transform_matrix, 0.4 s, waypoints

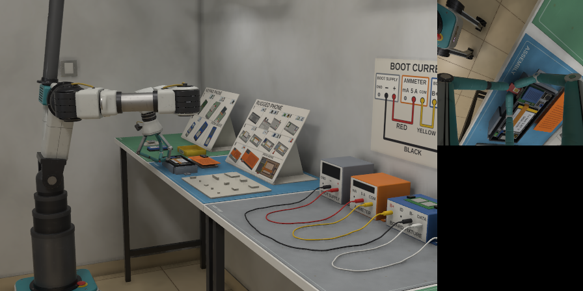R 449 18 4, 22 2 -98, 98 -3 22, 15, tips 0 -9 167, 15 8 167, -14 7 167. Base. Camera -232 -2102 518, 40 90 -19, 91 -41 0
matrix: 0.022 0.976 0.219 0.449 0.999 -0.027 0.021 0.018 0.027 0.218 -0.976 0.004; gripper: 0.015; thumb: 0.000 -0.009 0.167; index: 0.015 0.008 0.167; middle: -0.014 0.007 0.167
base: 0.000 0.000 0.000

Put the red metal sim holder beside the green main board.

matrix: 0.013 0.976 0.218 0.449 1.000 -0.018 0.024 0.018 0.027 0.218 -0.976 0.003; gripper: 0.031; thumb: 0.000 -0.018 0.167; index: 0.017 0.010 0.167; middle: -0.023 0.014 0.167
